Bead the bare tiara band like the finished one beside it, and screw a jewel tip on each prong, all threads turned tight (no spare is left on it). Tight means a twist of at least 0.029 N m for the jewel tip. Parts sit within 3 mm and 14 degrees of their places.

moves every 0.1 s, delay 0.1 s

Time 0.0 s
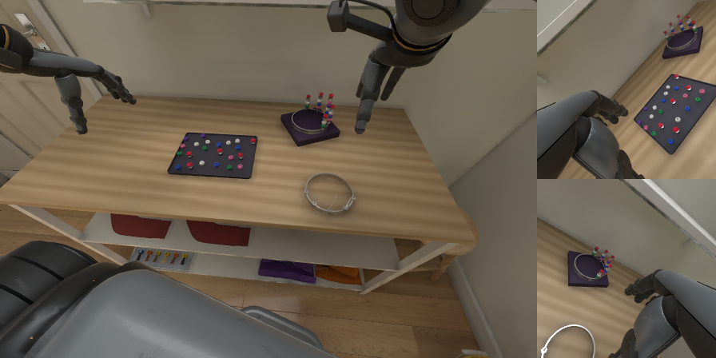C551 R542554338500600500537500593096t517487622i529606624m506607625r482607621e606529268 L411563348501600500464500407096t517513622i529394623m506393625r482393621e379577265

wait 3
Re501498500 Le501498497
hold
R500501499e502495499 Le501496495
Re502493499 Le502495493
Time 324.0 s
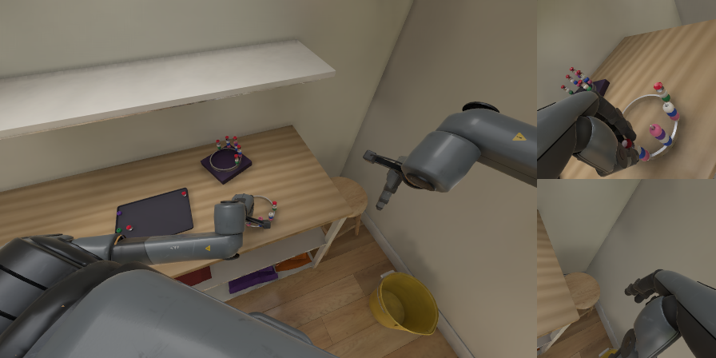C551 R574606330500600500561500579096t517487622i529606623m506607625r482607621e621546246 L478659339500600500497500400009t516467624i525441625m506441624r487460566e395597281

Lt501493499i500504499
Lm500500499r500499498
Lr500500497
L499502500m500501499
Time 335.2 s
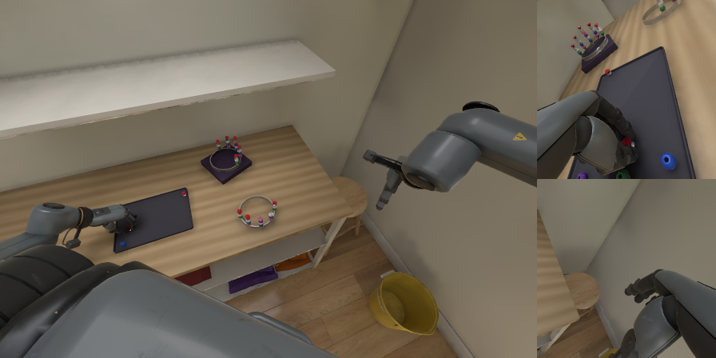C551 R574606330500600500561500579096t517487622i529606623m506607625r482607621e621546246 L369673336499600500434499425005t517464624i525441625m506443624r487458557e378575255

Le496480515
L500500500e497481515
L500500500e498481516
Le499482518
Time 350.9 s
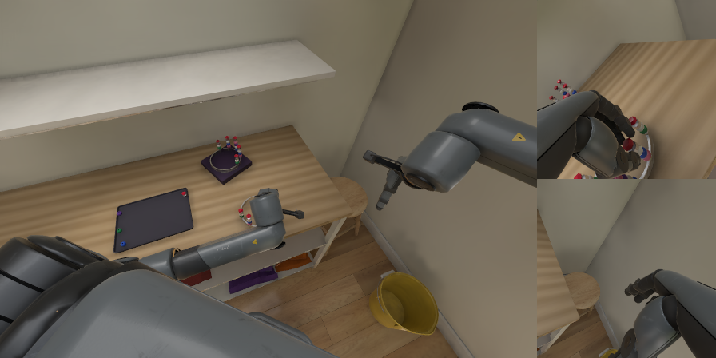C551 R574606330500600500561500579096t517487622i529606623m506607625r482607621e621547246 L499660345501600499513499401020t517471624i525435625m506435624r487460566e420617276

L501498500501459501500
L501499500500474501500
L500500499500490501500
L499500500
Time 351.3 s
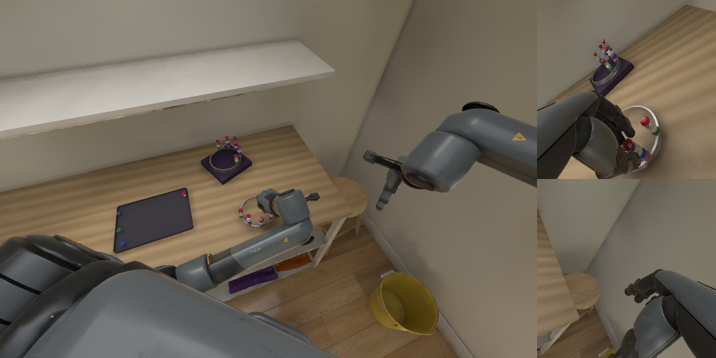C551 R574606330500600500561500579096t517487622i529606623m506607625r482607621e621547246 L499659344500600500559500419020t517471624i525435625m506435624r487460566e439623273

hold
hold
hold
L501499499t500495500i500503500m500503501
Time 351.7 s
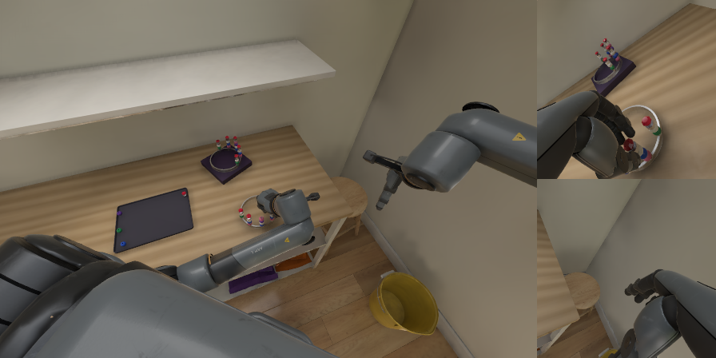C551 R574606330500600500561500579096t517487622i529606623m506607625r482607621e621547246 L499659344500600500559500419020t517471624i525435625m506435624r487460566e440623273

L502499499t500494500i500505500m500504501
Lm500504500
L500500500t500495500i500505500m500506500
Lt500495500i500501500m500506500
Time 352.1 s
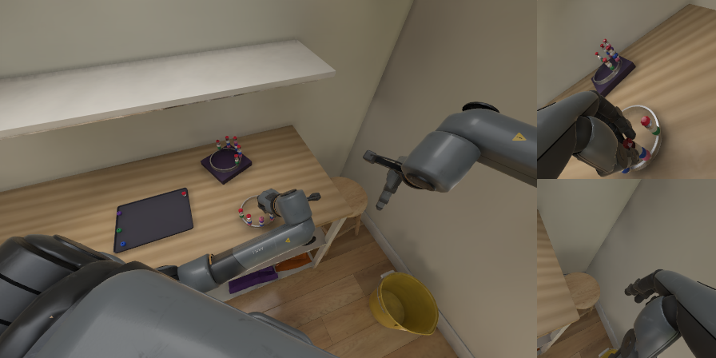C551 R574606330500600500561500579096t517487622i529606623m506607625r482607621e621547246 L500659344500600500559500419011t517466624i525439625m506439625r487460566e441623273

Lt500500499
Lt501496499i500502499m500501499
L500500500500502500500t501492497i500505498m500502497r500500498
L500501500500514500500m500502498r500500497e481497504
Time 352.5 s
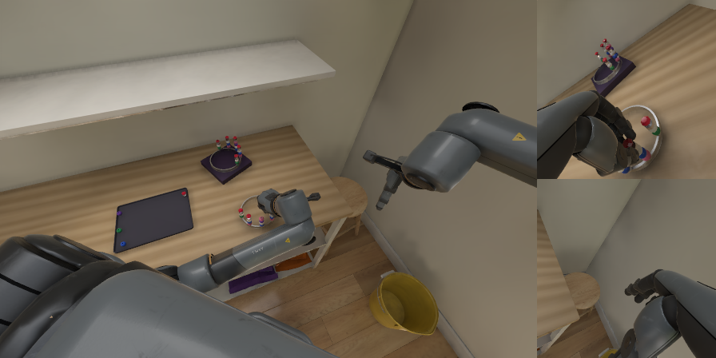C551 R574606330500600500561500579096t517487622i529606623m506607625r482607621e621546246 L499659344500600500559500419008t517466624i525440625m506442625r487460566e441623273

L499501500500529500500
L498500500499542500500t500492498m500503499r500500497
L498501500499550500500t501491498i500505499r500500497
L499501499500553500500t501490497m500504498e444471516
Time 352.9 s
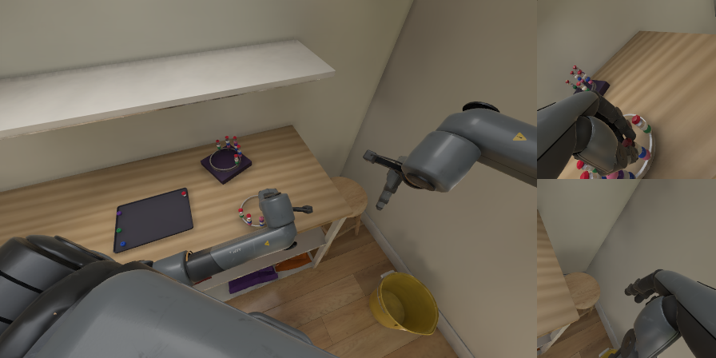C551 R574606330500600500561500579096t517487622i529606623m506607625r482607621e621546246 L499659345499600500513500401007t517464623i525440624m506442624r487460563e427620275

L499501499500554500500i500506499r500500497
L499502500499554499500
L500502500499553499500r500499497
L500502499499551500500
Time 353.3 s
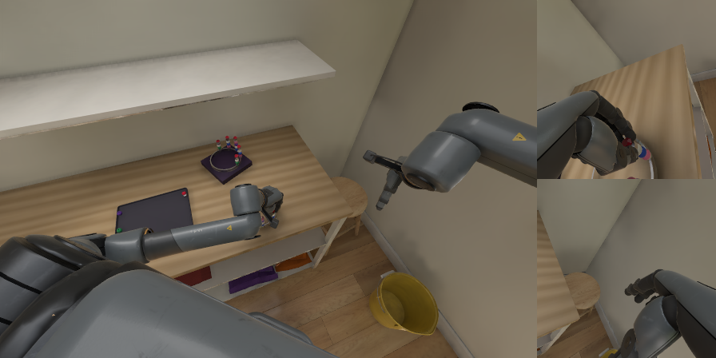C551 R575606330500600500561499579096t517487622i529606623m506607625r482607621e621547246 L500659345499600500437500422006t517464623i525441625m506442624r487460559e406605285

L499502500499548500500
L498503501499545500500r500499499
L498503502499542501500
L498503502499541501500e517475532
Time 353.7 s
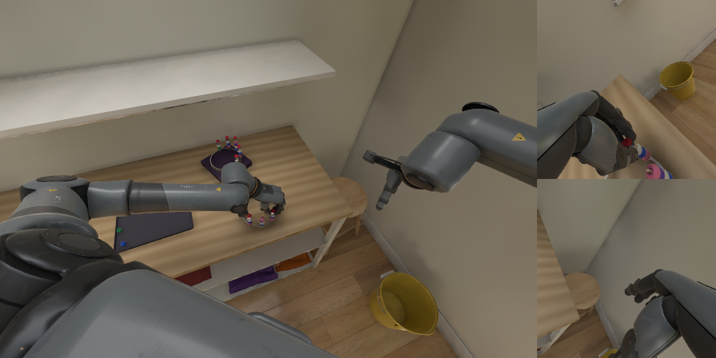C551 R574606330500600500561499579096t517487622i529606623m506607625r482607621e621547246 L500659345499600501401500483006t516464623i525441625m506442624r487459557e400583304

L499503501499542501500r500499499
L500502501499544500500
L500502501499548500500
L500502500499552501500
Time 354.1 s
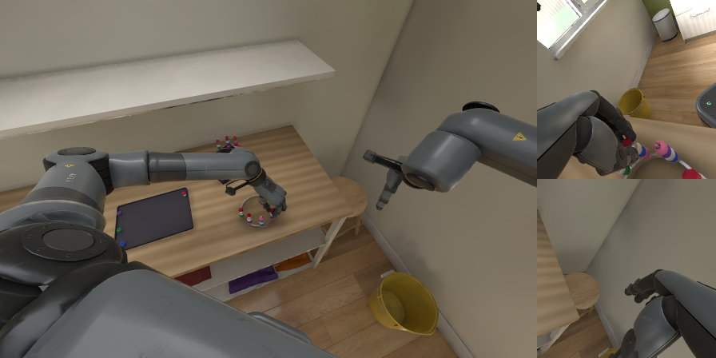C551 R574606330500600500561499579096t517487622i529606623m506607625r482607621e621546246 L500658345500600501411500546006t516464623i525441625m506442624r486457556e408576316

L501502500499548501500
L501502499499540501500
L500501499499526501500
L500501499499511501500
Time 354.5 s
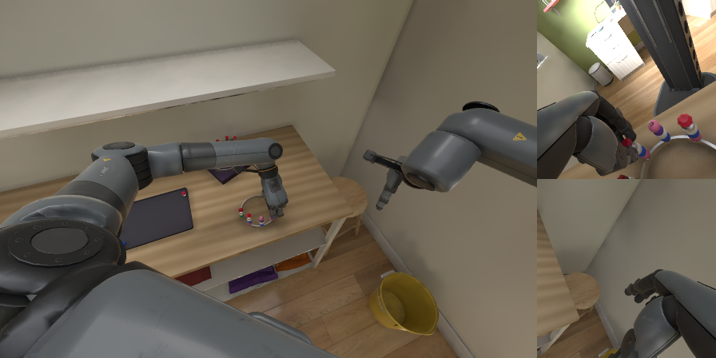C551 R574606330500600500561500579096t517487622i529606623m506607625r482607621e621546246 L500658345501600500458500591006t516464623i525441625m506442624r486457556e424580323

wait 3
Lt501494499i500503499m500502500
Lt500499500i500501500m500501500
L500500500t500501500i500499500m500499500
L500501500500498500500t500501500i500498500m500498500
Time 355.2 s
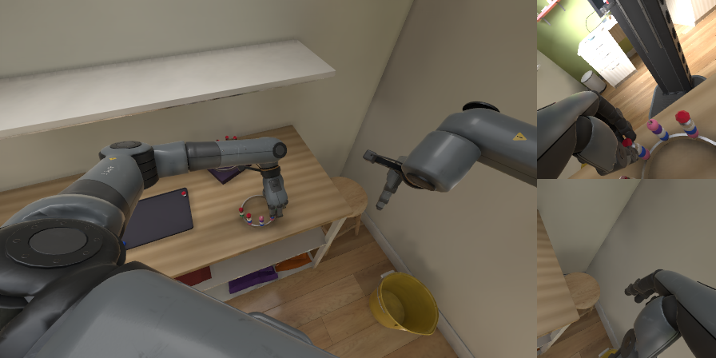C551 R574606330500600500561500579096t517487622i529606623m506607625r482607621e621546246 L500658345500600499462501593007t516465624i525441625m506442624r486457556e427580324

L500503500501485500500t500502500i500497500m500497500
L500505500501469500500t500502500i500497500m500497500
L499504500500456500500t500505500i500495500m500495500r500501503e466496485
L499501500500449499500r500502506e460491482
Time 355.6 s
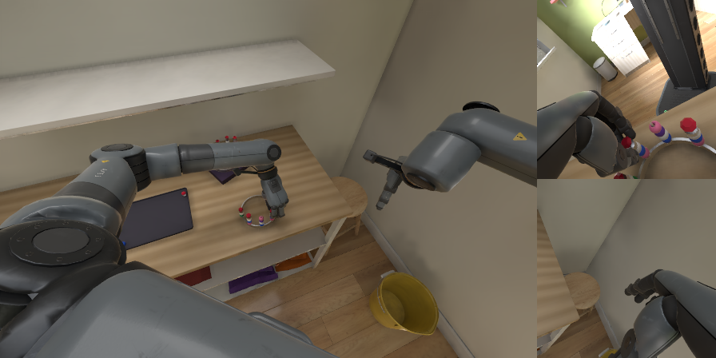C551 R574606330500600500561500579096t517487622i529606623m506607625r482607621e621546245 L500659345499600500442500581012t516467624i525438625m506440624r486457556e421580321

L499499500501450499500i500498500r500502508
L499499499501453499500t501501500r500501506
L501499498500455499500r500500504e473506474
L502499497500457499500
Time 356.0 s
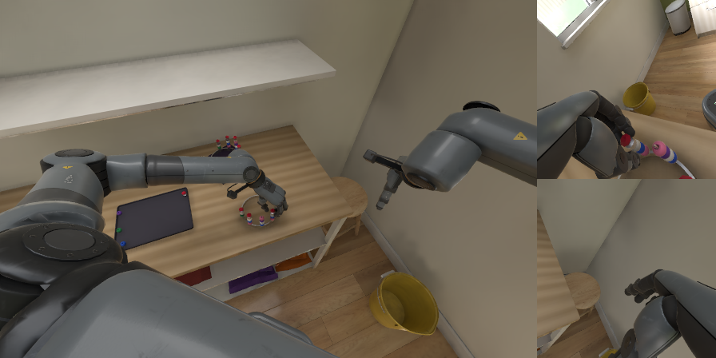C551 R574606330500600500561500579096t517487622i529606623m506607625r482607621e621546246 L500659346499600500402499520020t516471624i525434625m506436624r487460564e406576314

L501498498501458499500r500500502e485530464
L502498498501456499500
L501499499501452499500
L501499501501447500500
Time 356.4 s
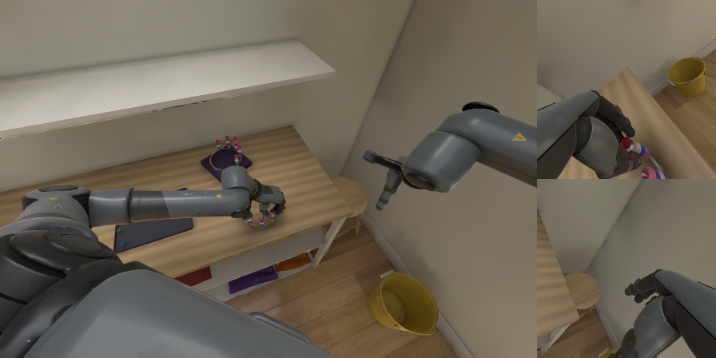C551 R574606330500600500561500579096t517487622i529606623m506607625r482607621e621547246 L500660345499600499410499456020t517471624i525435625m506436624r487460566e400589298

L501498501501444500500
L501498501501443500500e542547465
L500499500501443501500
L500500500501443501500
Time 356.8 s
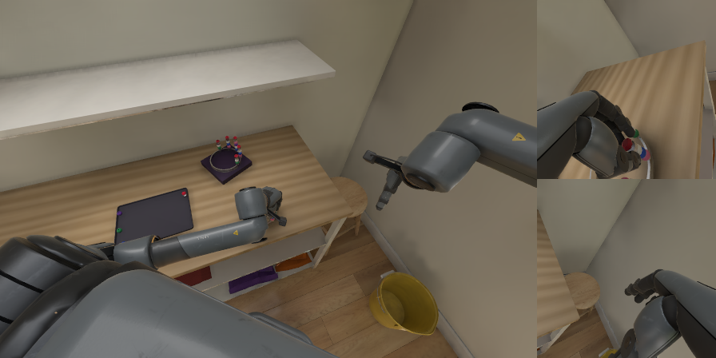C551 R574606330500600500561500579096t517487622i529606623m506607625r482607621e621547246 L500659345501600499471499404020t517471624i525435625m506436624r487460567e412611280

L501499500501444501500e563524489
L502499499500449501500
L502499499500457501500e548507503
L501499499500471502500
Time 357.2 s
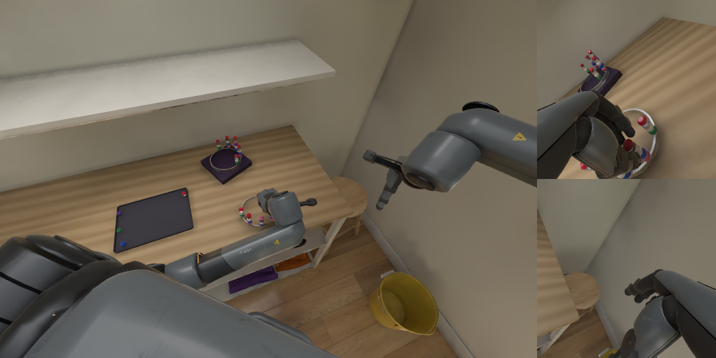C551 R574606330500600500561500579096t517487622i529606623m506607625r482607621e621546246 L499659345501600500551499414020t517471624i525435625m506436624r487460567e437622274

hold
hold
L500500499500500500500
hold
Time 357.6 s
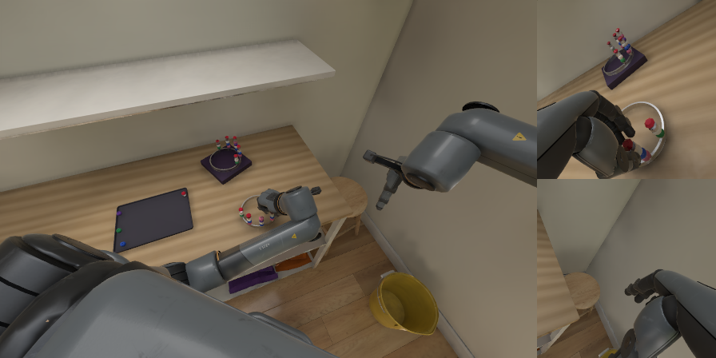C551 R574606330500600500561500579096t517487622i529606623m506607625r482607621e621546246 L499659344500600500571500430020t517471624i525435625m506436624r487460567e445623275

Lt500498500i500502500
Lt500494500i499506500m500504501
L501499500
Lt500494499i499507499m500505500
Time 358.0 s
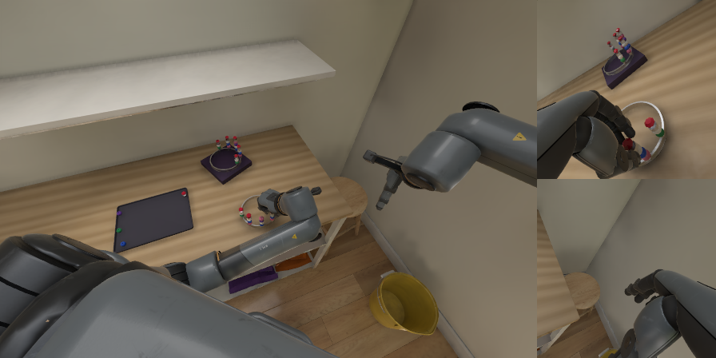C551 R574606330500600500561500579096t517487622i529606623m506607625r482607621e621546246 L500659344500600500571500430017t517469624i525437625m506436624r487460567e445623275

L500500500t500495500m500506500
Lt500499500i500501500m500506500
Lt500498499i500502499m500501499
Lt501494498i500504499m500501498r500500499
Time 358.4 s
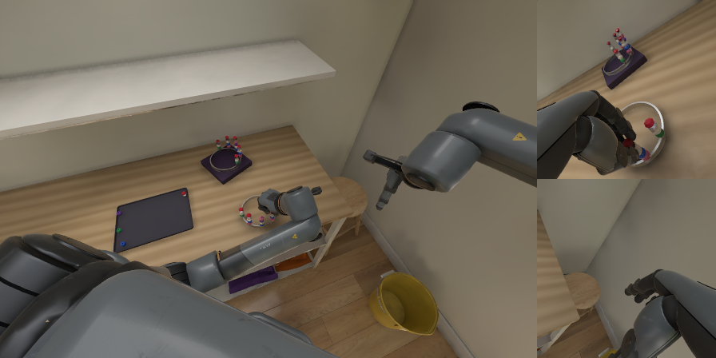C551 R574606330500600500561500579096t517487622i529606623m506607625r482607621e621546246 L500659344500600500571500430008t517466624i525440625m506442626r487460567e445623275

Lt501491497i500505498m500502498r500500497
L500500500500508500500t501492498
L500500500500522500500i500505499r500500497
L499500500500535500500r500500497e458493504
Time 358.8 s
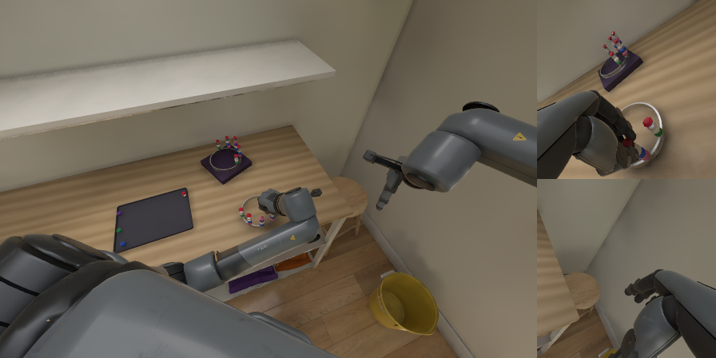C551 R574606330500600500561500579096t517487622i529606623m506607625r482607621e621546246 L500659344500600500564500423007t517465623i525441625m506442625r487460564e443623275

L498500499500544500500t501492498m500503499r500500497
L498501499500548500500t501491497i500505498m500504498r500500497
L498501500499549500500t501490497i500506498r500500497e445475513
L498501500499550500500
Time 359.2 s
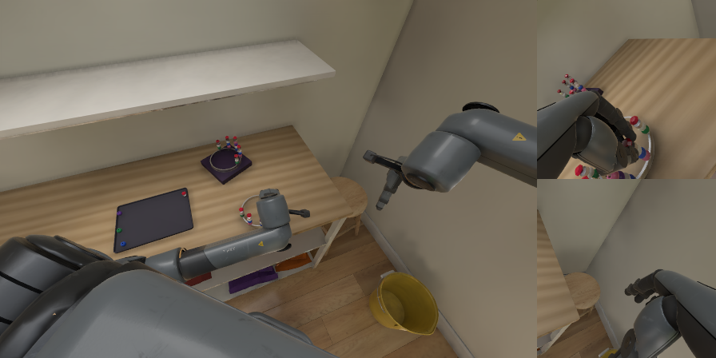C551 R574606330500600500561500579096t517487622i529606623m506607625r482607621e621547246 L500659345499600500502500400006t517464623i525441625m506442624r487460560e423618277

L499501501500550500500r500499497
L499501501500550499500
L499501501499550500500t501490497
L499501501499548500500r500499499
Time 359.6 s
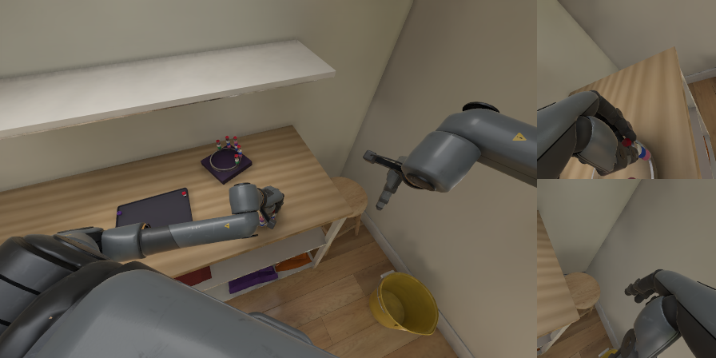C551 R574606330500600500561499579096t517487622i529606623m506607625r482607621e621547246 L500659345499600501432500427006t517464623i524442625m506442624r487459557e404603287

L499502501499546500500
L498502502499543500500
L498502503499540500500
L498502503499539501500e518477530
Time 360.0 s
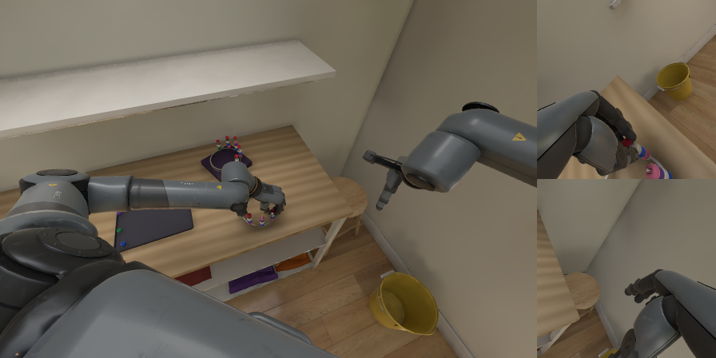C551 R574606330500600500561499579096t517487622i529606623m506607625r482607621e621547246 L500659345500600501401500486006t517464623i524442625m506442624r487458557e400581306

L499502503499542501500
L500502501499546501500
L501501501499549500500
L501501501499550501500
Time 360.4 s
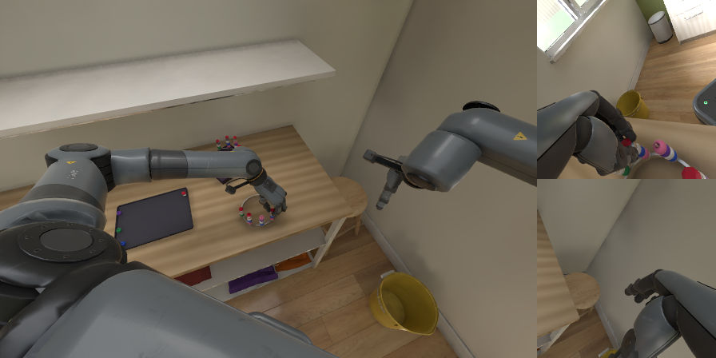C551 R574606330500600500561499579096t517487622i529606623m506607625r482607621e621546246 L500658345500600501413499550006t517464623i524442625m506442624r486458557e410575317

L501501500499545501500
L501501500499538501500
L501500499499524501500
L501500499499510501500
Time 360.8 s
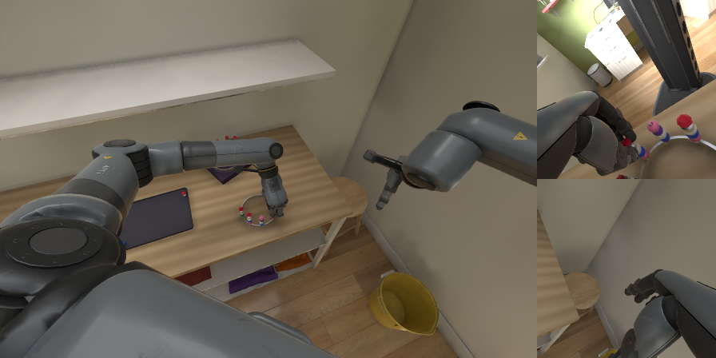C551 R574606330500600500561500579096t517487622i529606623m506607625r482607621e621546246 L500658345501600500459500591006t517464623i524442625m506442624r486458557e424578323

Lt501491497r500499500
Lt501492497m500503499
Lt501494499i500504499m500502500
Lt500497500i500502500m500501500
Lt500500501i500499500m500499500r500501500
Lt500501500
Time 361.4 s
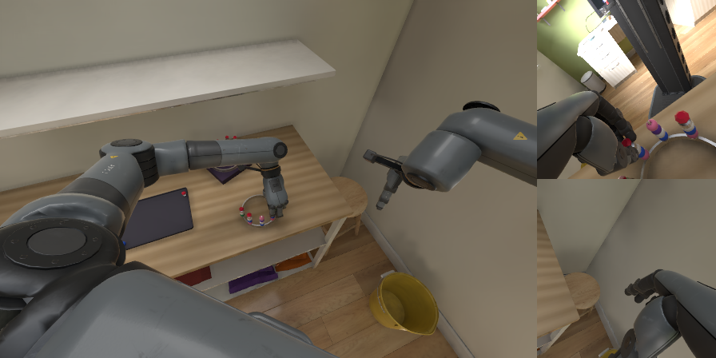C551 R574606330500600500561500579096t517487622i529606623m506607625r482607621e621546246 L500658345500600499463501593007t517465624i524442625m506442624r486457557e427579324

Lt500501499i500498499m500498499
L500502500501489500500t500502499i500498500m500498500
L500504500501473500500t500504499i500496500m500496500e479498492
L499504500500460499500t500505500i501494500m500494500r500501504e468495487
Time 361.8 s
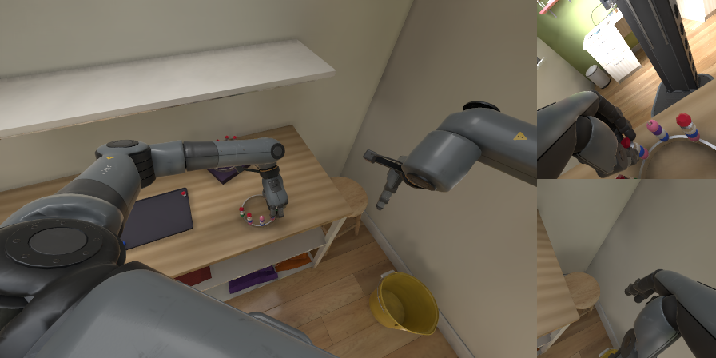C551 R574606330500600500561500579096t517487622i529606623m506607625r482607621e621546245 L500659345499600500451500587011t517467623i525439625m506439624r487458557e425579324

L499502500500450499500i501494499r500502506
L499499499500449499500i500497500m500498500r500502507
L500498499501453499500r500500506
L501499498501456499500i500501500r500500504e473500479
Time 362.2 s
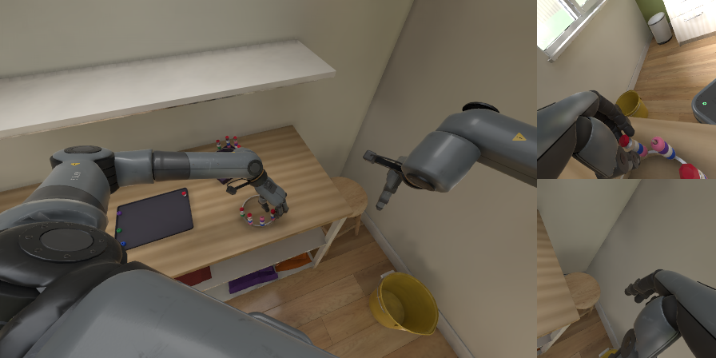C551 R575606330500600500561500579096t517487622i529606623m506607625r482607621e621547246 L500660345499600500406499533021t517471623i525433624m506434624r487460563e411577317

L501499498500459499500i500501500e477513474
L501498498500460499500i500501500
L502498498501458499500r500500501
L502499498501454499500
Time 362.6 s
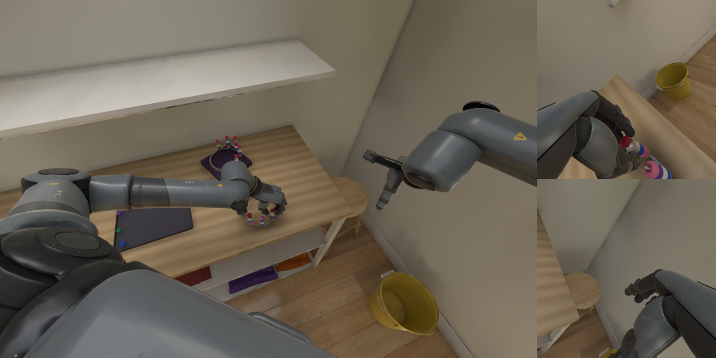C551 R574606330500600500561500579096t517487622i529606623m506607625r482607621e621546246 L500659345499600499404499471020t517471623i525435625m506435624r487460566e401581306

L501499500501450500500
L501498501501446500500
L501498501502444500500
L500499500501443501500
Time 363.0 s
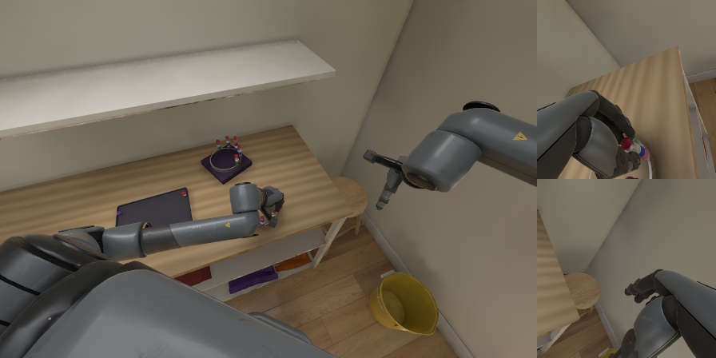C551 R574606330500600500561500579096t517487622i529606623m506607625r482607621e621546246 L500659345500600499451499413020t517471623i525435625m506435624r487460567e404602288

L501499500501443501500e555536478
L501499500501443501500
L501499500501445501500e562521491
L501499500500453501500
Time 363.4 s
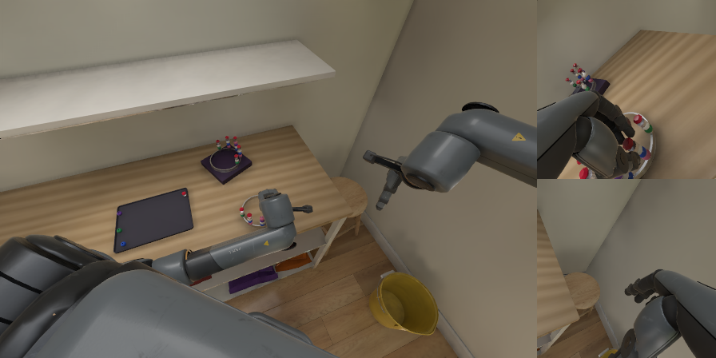C551 R574607330500600500561500579096t517487622i529606623m506607625r482607621e621547246 L500660344501600500535499406020t517471623i525435625m506435624r487460567e427619276

L501499499500464501500e541505503
L501499499500480501500
hold
hold
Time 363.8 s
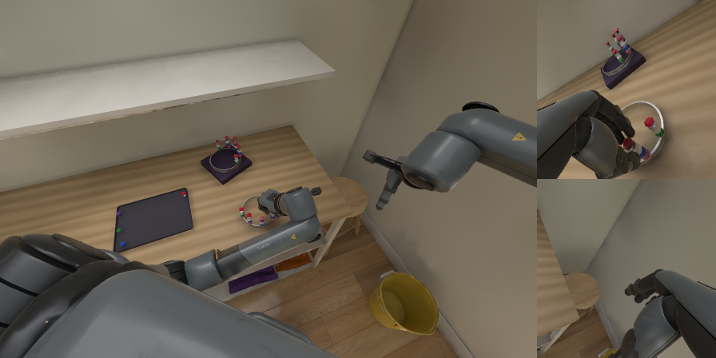C551 R574606330500600500561500579096t517487622i529606623m506607625r482607621e621546246 L500660344500600500571500430020t517471623i525435625m506435624r487460567e443622276

hold
Lt500497500i500503500m500502500
L501499501500499500500t500496500i500505500m500504500
Lt500496500
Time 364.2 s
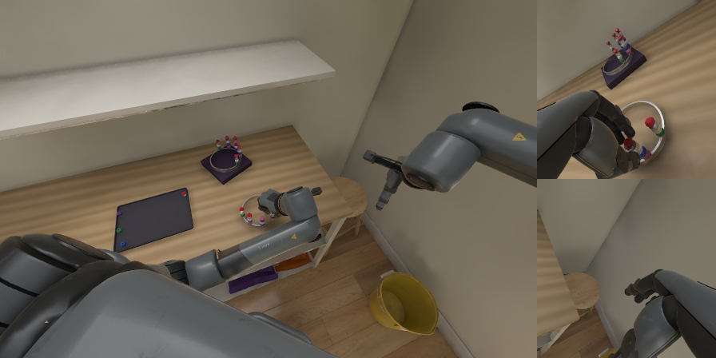C551 R574606330500600500561500579096t517487622i529606623m506607625r482607621e621547246 L500659344500600500571500430018t517470623i525436625m506436624r487460567e444622276

L500500501500500500500t500496500i500505500m500504500
Lt500496500i500505500m500504500
Lt500496500i500500499m500504500
Lt500501500i500499500m500504501
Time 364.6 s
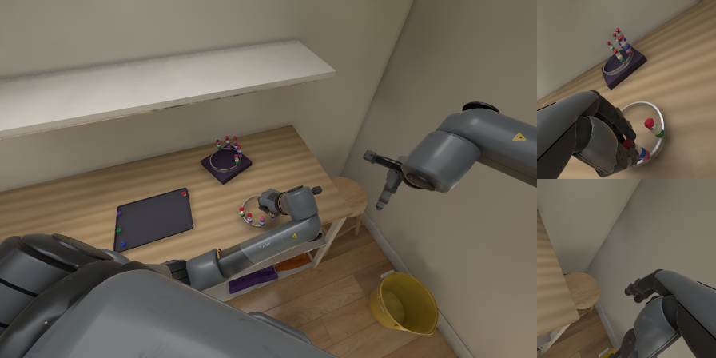C551 R574606330500600500561500579096t517487622i529606623m506607625r482607621e621547246 L500659345500600500572500430010t517466624i525441625m506440624r487460567e445622276

L500500499500502500500t500498499i500503499m500500499
L500501499500514500500t501494498i499506499m500501499r500500499
L500501499500528500500t501491498m500502498r500500497e466495504
L498501499500540500500
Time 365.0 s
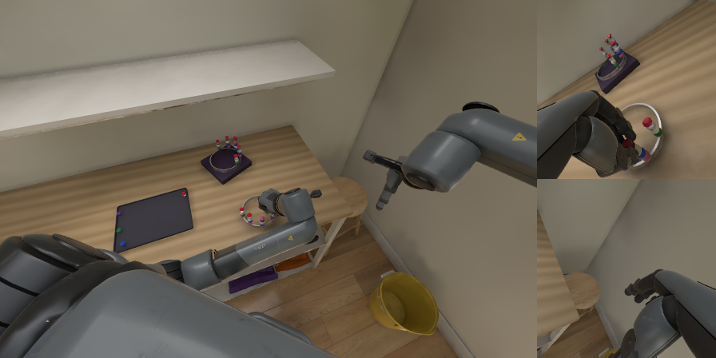C551 R574606330500600500561500579096t517487622i529606623m506607625r482607621e621546246 L500660344500600500560500420008t517466623i525441625m506441624r487460566e441622276

L498501500500547500500t501492498m500503499r500500497
L498501500500550500500t501491497i500505498r500500497
L499501500499551500500t501490497m500504499r500500497e447471516
L499501500499551500500r500500497
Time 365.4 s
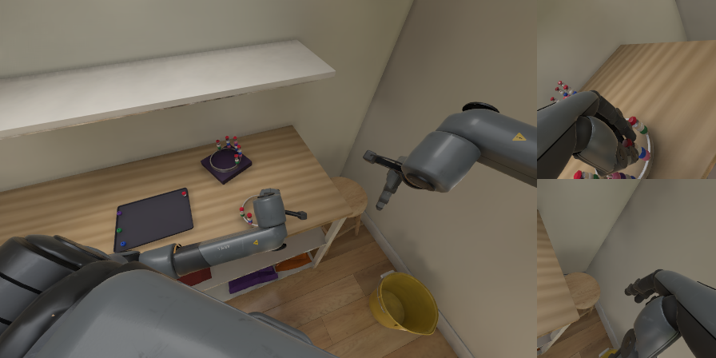C551 R574606330500600500561500579096t517487622i529606623m506607625r482607621e621547246 L500659345500600500493500400007t517465623i525442625m506442624r487460562e420616280

L499501500499551500500i500506498r500500497
L499502500500551500500e468453533
L499502500499550500500m500503498r500499497
L499502500499546500500
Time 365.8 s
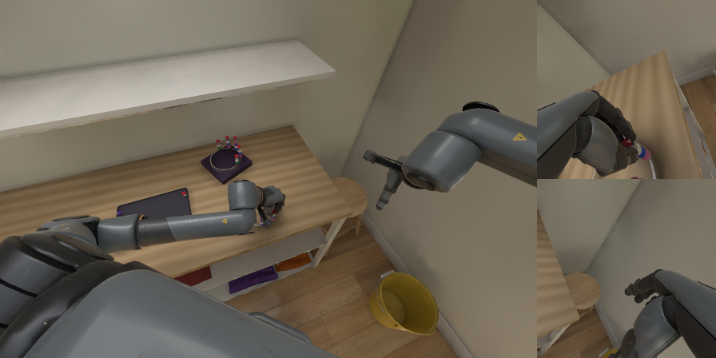C551 R575606330500600500561499579096t517487622i529606623m506607625r482607621e621547246 L500659345499600501425500434006t517464623i525442624m506442624r487460559e402598291

L498502501499542500500
L498502502499540500500i500505499r500499499e509458538
L498503503499539500500
L498503503499539501500e520483526
